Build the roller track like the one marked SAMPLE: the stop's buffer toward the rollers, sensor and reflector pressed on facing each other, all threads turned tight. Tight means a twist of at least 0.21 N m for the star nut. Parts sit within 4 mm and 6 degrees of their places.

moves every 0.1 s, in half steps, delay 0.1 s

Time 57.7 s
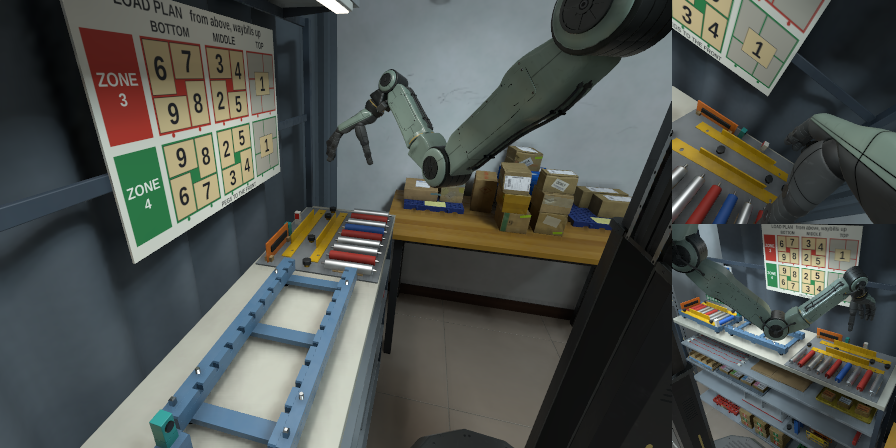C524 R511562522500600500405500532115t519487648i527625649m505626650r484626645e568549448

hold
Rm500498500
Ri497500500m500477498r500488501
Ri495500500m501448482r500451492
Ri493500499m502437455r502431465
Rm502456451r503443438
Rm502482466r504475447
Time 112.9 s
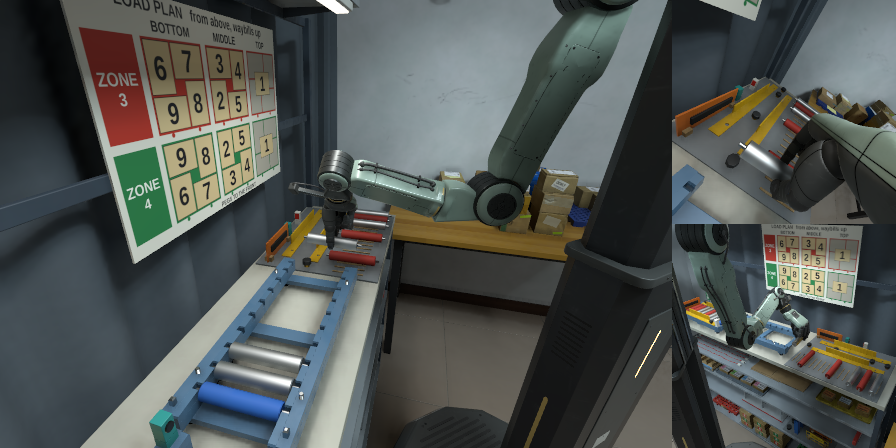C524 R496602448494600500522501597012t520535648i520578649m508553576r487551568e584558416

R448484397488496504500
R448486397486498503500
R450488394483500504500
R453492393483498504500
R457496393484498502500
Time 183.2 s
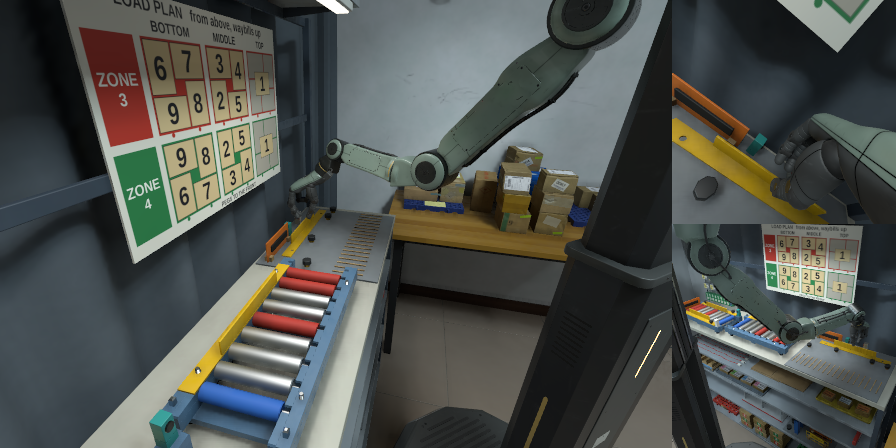C524 R471613521500600500403500525020t520537648i530576650m508575650r487548580e564554458

hold
hold
hold
R500502500t499498500
R500512500501500498500t499502500i500497500m500497500
R498522499t500503500i500495500m500496500
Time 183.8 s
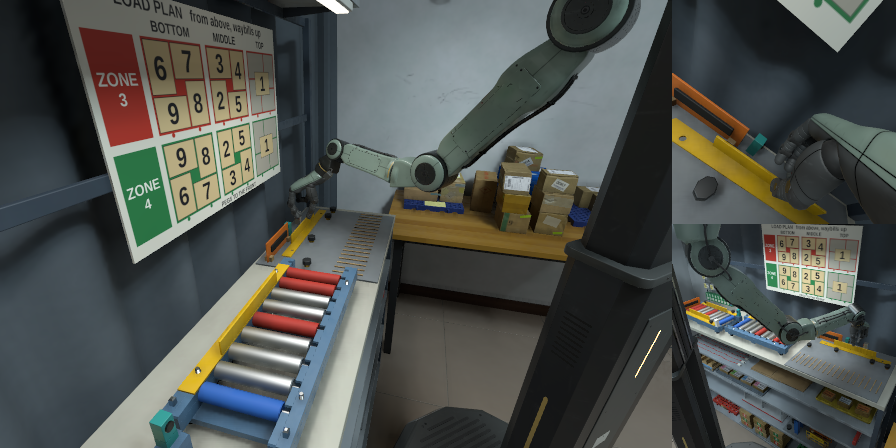C524 R471613521500600500403500525020t520536648i530576650m508575650r487548580e564555458

R498528499m500496500
R500530500t500503500i500495500m500496500
R500524500i500495500m500496500
R500516500t500503500i500495500m500496500
R500508500t500503501i500495500m500495500
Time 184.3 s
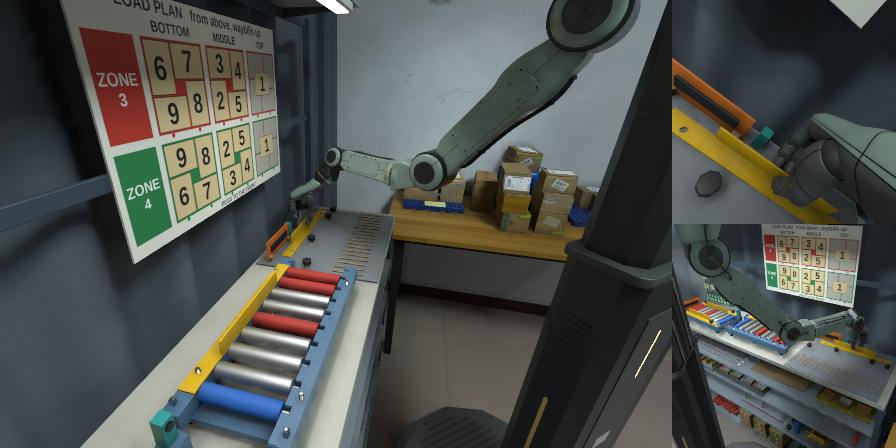C524 R471620521501600500403501525010t520540648i530569650m508569650r487548580e563554458

Rt500503501i500495500m500495500
Rt500504500m500495500
Rt500506500i500497500
Rt500507498i500497499m500498499
Rt501516494i498493496m500495496r500501497
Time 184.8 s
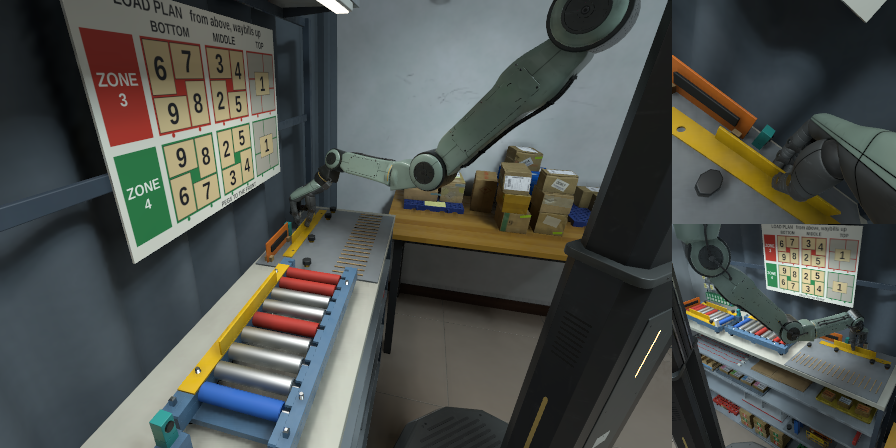C524 R471621521500600500403500525001t520543649i531563651m508563650r487548580e563554458

Rt503524490i497488495m499490494r500500496
Rt503525490i497487495m499489494
Ri497487495r500500497
Rm499489494r500500497
R500496500r500500497
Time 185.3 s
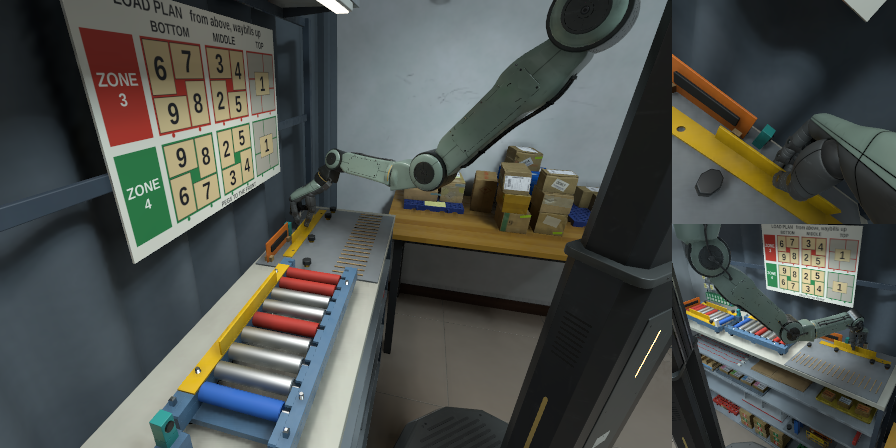C524 R471621521500600500403500525000t520546648i531563650m508563649r487548575e563554458

R500472500r500501497
R502444494498498499500r500501497
R504428472497494498500
R508426443495490497500r500501497
R513442418495490497500
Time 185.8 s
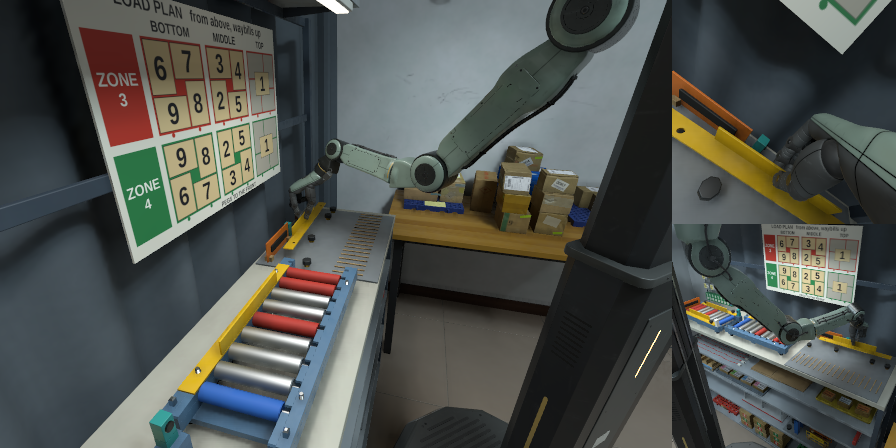C524 R471611518501600499403501524000t520546648i530563650m508563649r487549570e564555457

R516460403495494497500
R517474394495496497500r500502499
R515478393497496498500
R516482391
R516482391
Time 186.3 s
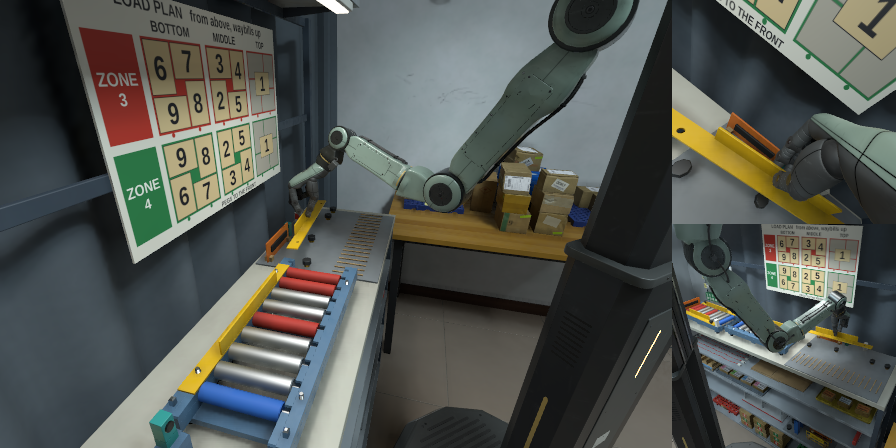C524 R475600495502600496402503518000t520546648i530563650m508563649r486552568e571564444

R516484391
R517486389
R517488389
R516488391498502499500
R516488391
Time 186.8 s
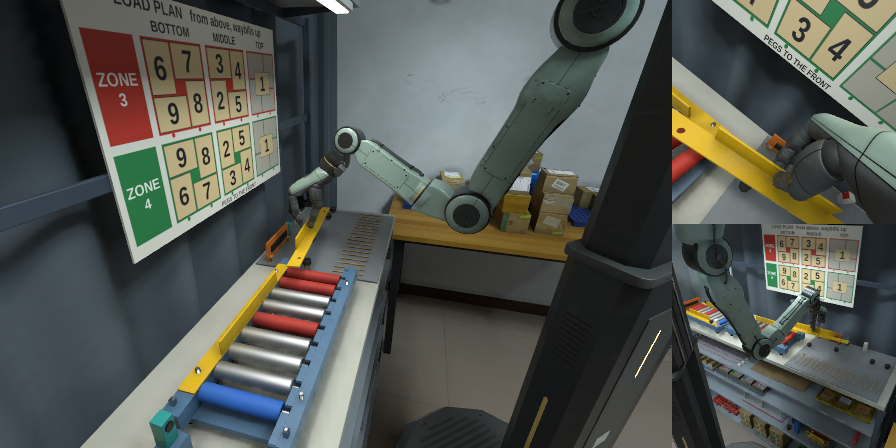C524 R479596462503600496402503518000t520546648i530563650m508563649r486552568e580571429

R518490392500502500500
R518492392
R518494392500502500500
R518496392500502500500
R519498391500502500500
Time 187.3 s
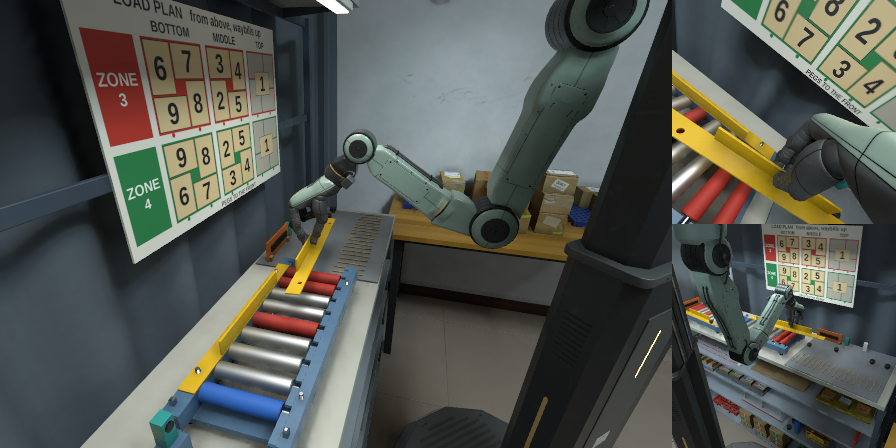C524 R483593435502600497402503520000t520546648i530563650m508563649r486552568e588574418

R518502392500502500500
R518504392500502500500
R519508393
R519512393500500500500
R519518398501500498500
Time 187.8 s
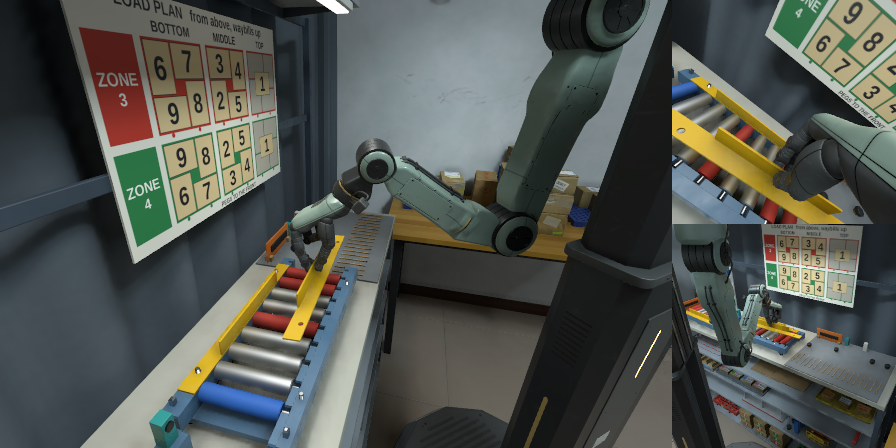C524 R487594405502600499403502523000t520546648i530563650m508563649r486552568e594575412

R519524405501500498500
R515524426
R511522450
R505512477
R502504494
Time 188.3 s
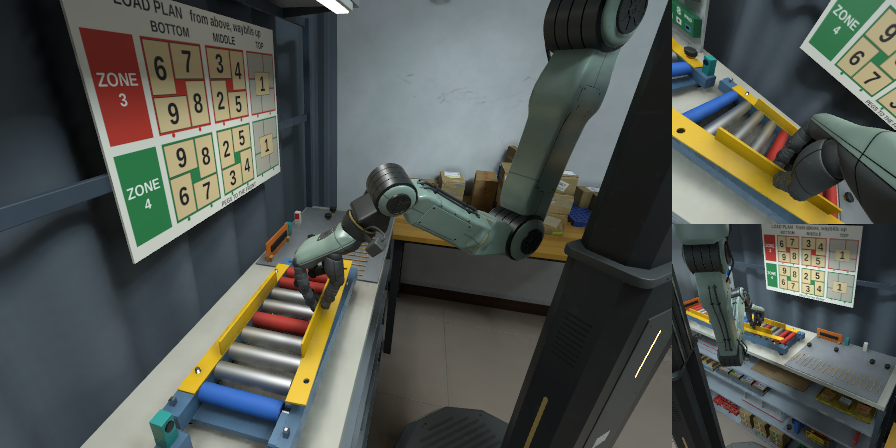C524 R492600379502600500403502523000t520546648i530563650m508563649r486552568e595575409

hold
hold
hold
R499500502499502502500
hold
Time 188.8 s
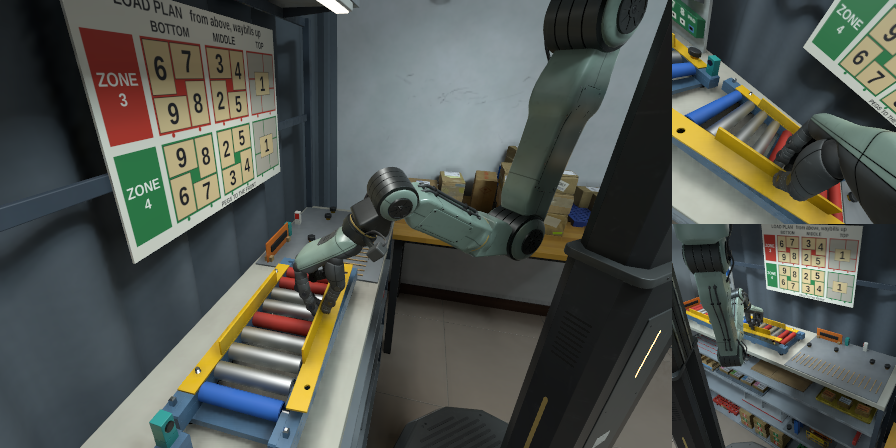C524 R492601378502600500403502523000t520546648i530563650m508563649r486552568e595575409

R499502502499504502500
R499506502
R500510500499504502500
R500510500
hold
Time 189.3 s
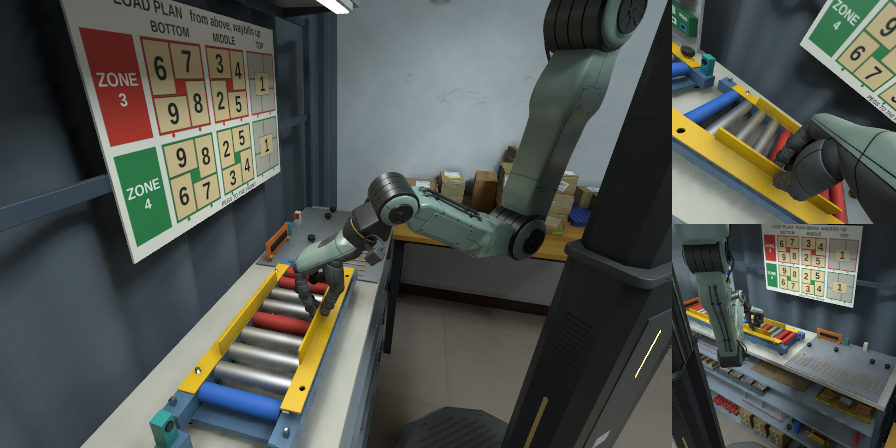C524 R492603379500600499403501526000t520546648i530563650m508563649r486552568e596575409

hold
hold
hold
hold
R496502502
R495504504
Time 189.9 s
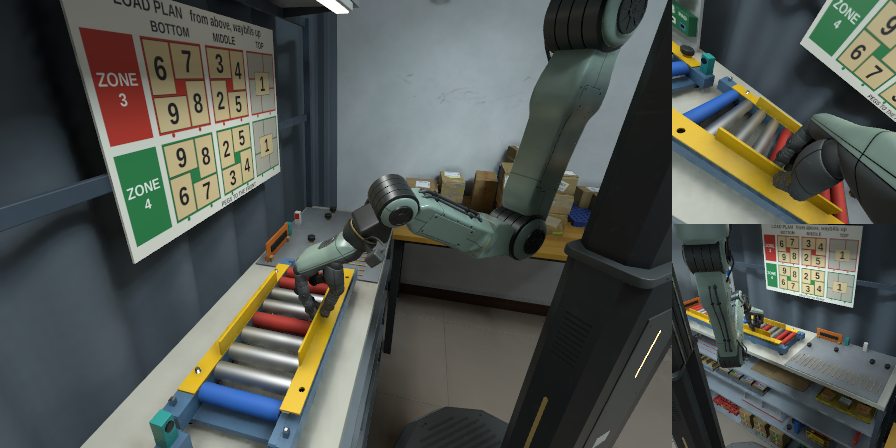C524 R492603379500600498404501526000t520546648i530563650m508563649r486552568e596575409

R497506501
R501506498
R503506499
R504504501
R504502501
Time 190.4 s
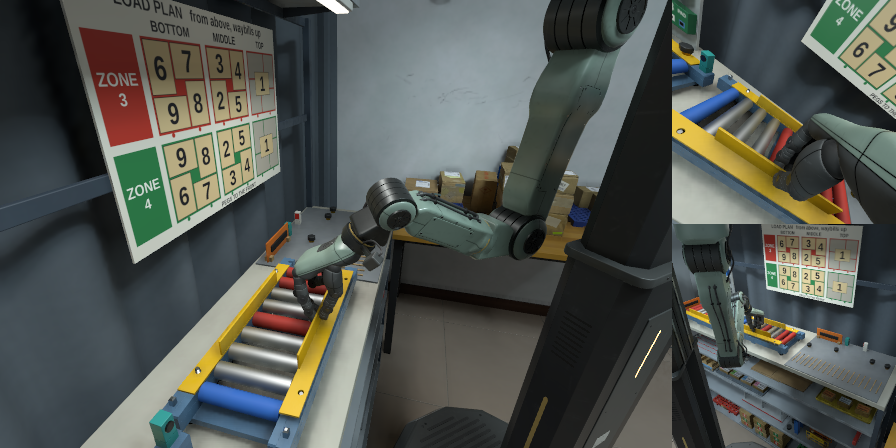C524 R491605379500600499404501526000t520546648i530563650m508563649r486552568e596575409

R503504499
R501506498
R500508500
R500508500
R500506500
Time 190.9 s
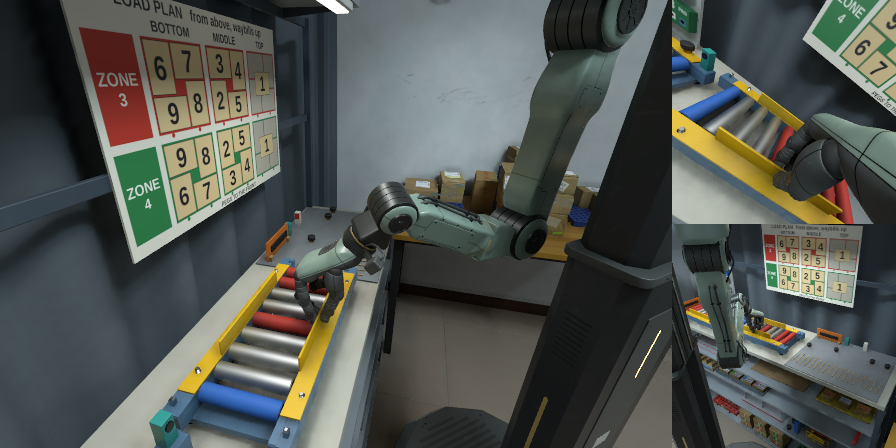C524 R492607379500600498404501526000t520546648i530563650m508563649r486552568e597575410

R500504500
hold
hold
R500500500
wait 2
R500500500
R500498500
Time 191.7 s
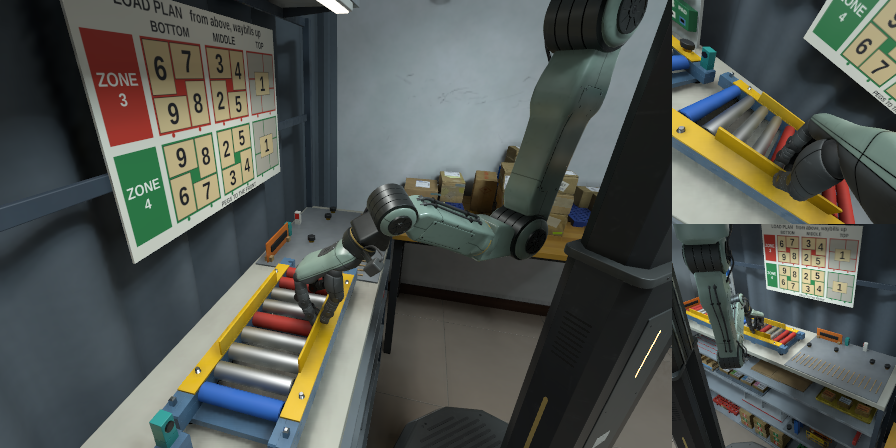C524 R491607379500600498404501526000t520546648i530563650m508563649r486552568e597575410

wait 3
R502502501t503517494i498490496m499493497
R502504501498500499500t501505499i499497499m500498499
Rt500499500i500501500m500501500
R500504500500500500500
Ri500501500m500501500
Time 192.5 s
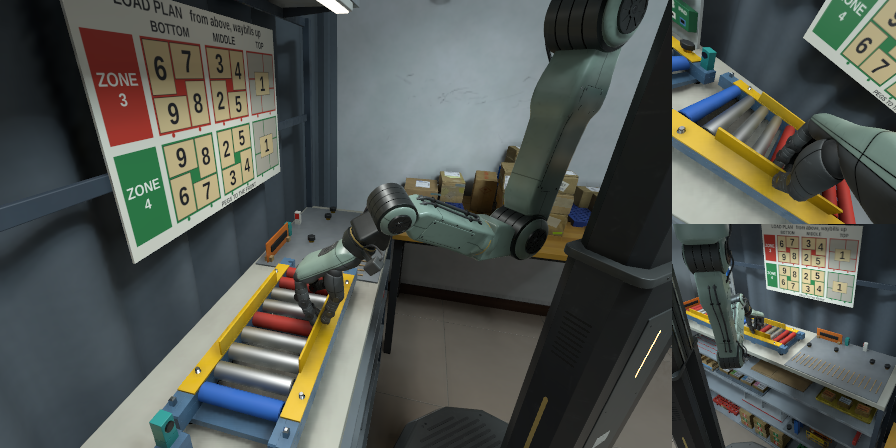C524 R492607379500600498404501526001t520543649i531564650m508564649r486552568e597575410

R500500500t500500499i500501500m500501500
R502482501t500497500i500504500m500504500
R500462507t500493500i500511500m500508500r500498504
R497450534500502500500t500491500i500512499m500511500r500499506
R496448564t500490500i500512500m500511501r500499506
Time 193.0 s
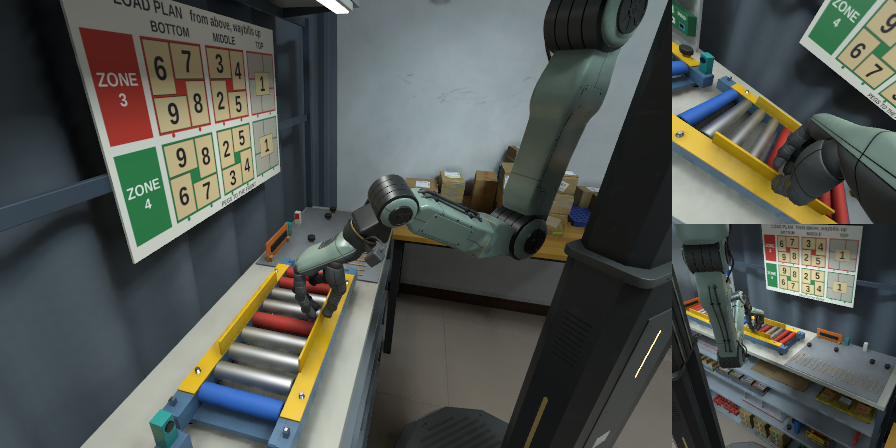C524 R492602380500600498404501526014t519538649i531572650m508571649r487551570e596575409

R495452592498504499500t500490500i500510500m500511500r500499506
R496458612498506496500t500489500i500510500m500511500r500498505
R498468620499506497500t500489500i500510500m500511500r500498504
R498474620500506500500t500493500r500499503
R501480620500506500500t500498500
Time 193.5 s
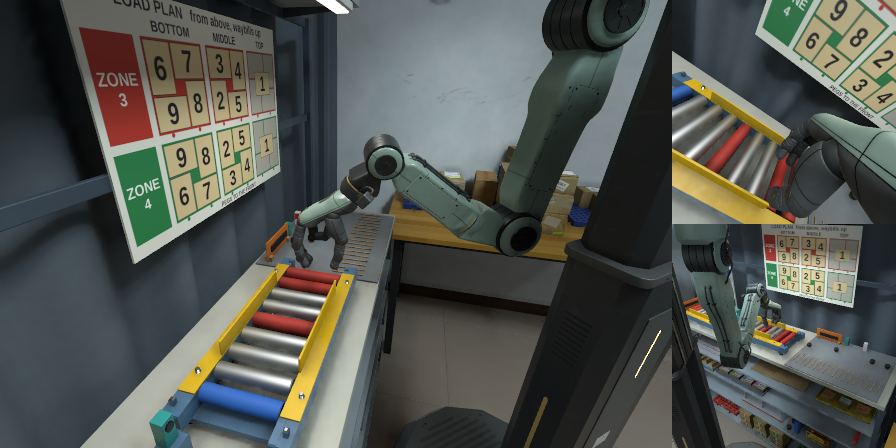C524 R491591408501600496405502531047t519522649i531589650m508589650r487548579e595575413

R501486623501506498500
R503492624501506498500
R503496624502508501500
R504498622502508501500
R504502622502506501500
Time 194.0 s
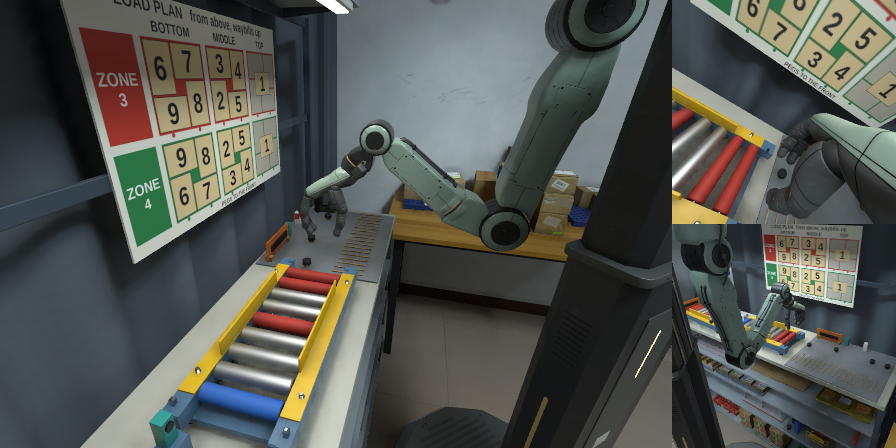C524 R492588442501600495407503536050t519522649i531590650m508591650r487548580e593575418

R503506624502506501500
R503510624503506499500
R504514622503506499500
R505516620502508501500
R505518620
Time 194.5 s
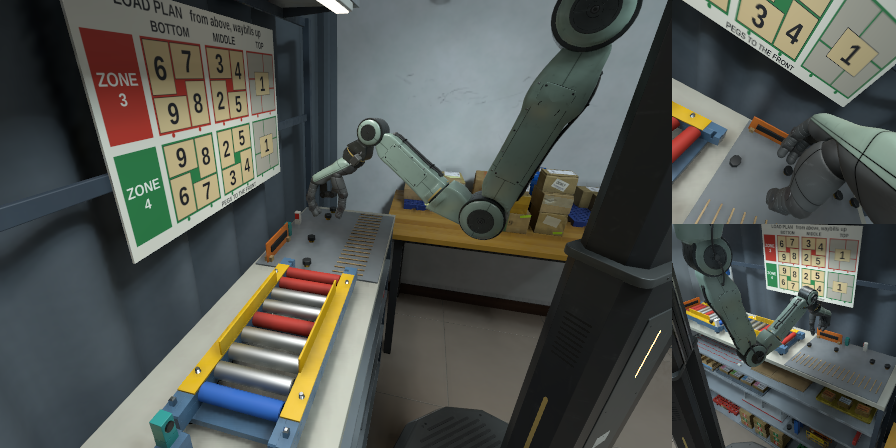C524 R494590473501600495409503540050t519522649i531590650m508591650r487548580e587573428

R505522620502506501500
R505524620503506502500
R504526619504506501500
R505528618503506499500
R505530618
